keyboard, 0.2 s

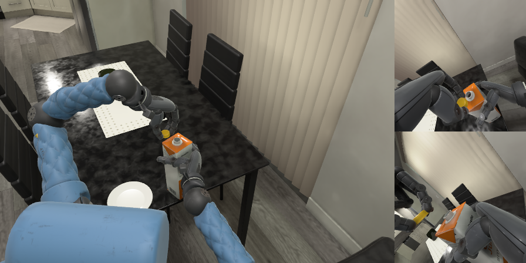R -81 652 692, -75 14 65, 66 3 75, 86, tips 15 -4 124, 28 100 125, 6 97 125, -17 98 121. L -95 553 668, 0 100 0, -69 0 -73, 19, tips 17 -27 123, 25 -62 125, 6 -62 125, -14 -43 57. Camera 1578, 0 64 77, 100 1 0

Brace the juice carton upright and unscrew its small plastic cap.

R> z9 thumb 2 -7 -3 index 1 6 -3 middle 0 0 1 ring -1 3 1 L> a11 s2 e8 x15
